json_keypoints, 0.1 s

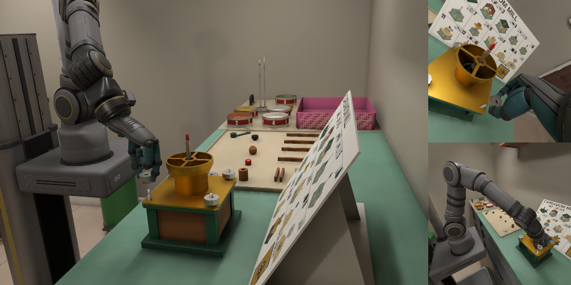R 397 -291 953, -1 0 -100, 93 -36 -1, 11, tips 12 24 104, 13 57 105, 5 37 52. Base. Camera 710 -876 1203, -28 92 -29, 96 27 -6
{"arm": {"points": [397.5, -291.4, 1073.5, 382.3, -285.3, 953.6, 411.0, -296.3, 953.3], "thumb": [12.1, 24.0, 104.3], "index": [12.5, 57.4, 104.9], "middle": [5.2, 37.4, 52.4]}, "base": [0.0, 0.0, 0.000]}

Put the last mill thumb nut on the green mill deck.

{"arm": {"points": [397.1, -291.0, 1071.9, 386.9, -287.0, 952.0, 405.5, -294.1, 951.8], "thumb": [13.3, 34.0, 101.5], "index": [14.0, 47.8, 102.4], "middle": [5.2, 37.5, 52.3]}, "base": [0.0, 0.1, 0.000]}
